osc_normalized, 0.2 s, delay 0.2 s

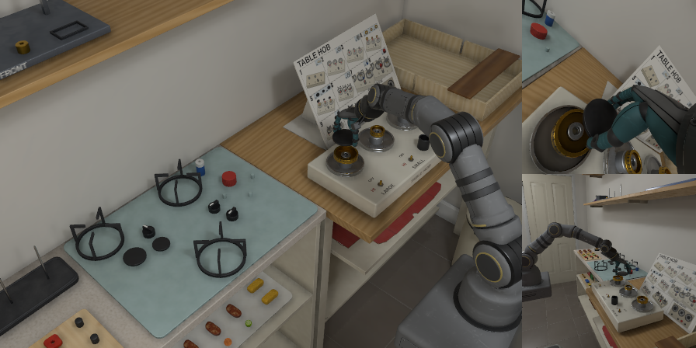R 620 -208 143, 2 0 -100, 98 -21 2, 68, tips 13 1 104, 17 82 106, 3 80 105. Base. Camera -124 877 1159, 53 -53 -66, -72 -69 -3

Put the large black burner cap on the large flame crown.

[-0.039, 0.039, -0.040, 0.001, -0.003, -0.008, -0.30, 0.000, 0.000, 0.000, 0.000, 0.000, 0.000, 0.000, 0.000, 0.000, 0.000, 0.000, 0.000]
